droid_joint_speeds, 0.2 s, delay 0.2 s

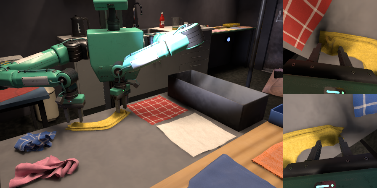R joints 71 58 -75 125 82 -95 77, 461 -255 39, -1 1 -100, -21 -98 0, 48. L joints 106 11 -112 119 94 -66 149, 395 -25 36, 1 0 -100, 70 -71 1, 46. Torso joints 450. Base. Camera 1364 -139 534, -90 20 -40, 23 97 -2

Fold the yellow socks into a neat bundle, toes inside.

[-0.04, -0.03, -0.03, -0.01, -0.06, 0.03, -0.04, 0.56, -0.05, 0.00, -0.03, -0.03, -0.03, 0.02, -0.06, 0.58, 0.000, 0.000, 0.000, 0.00]
